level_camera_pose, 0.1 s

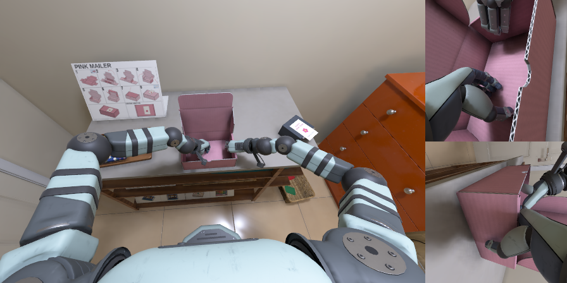R 97 659 408, -5 81 58, -100 -1 -6, 4, tips 10 30 103, 17 47 104, 4 48 104, -10 48 101. L -45 680 382, -4 100 -7, -54 -8 -84, 39, tips 12 -13 105, 19 -62 105, 3 -68 105, -11 -66 102. Base. Head -4 56. Camera 1497, 0 83 56, 100 0 0
R524665352495581558400499494004t500500500i500500500m500500500r500500500 L489670345496600493446492416039t500500500i500500500m500500500r500500500 B500500500 E500500

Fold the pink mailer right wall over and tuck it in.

R525667352496582557400499494000t504519492i500491496m500498498r500498499 L489671345496600491446490416040i499496501m500502501r500499500
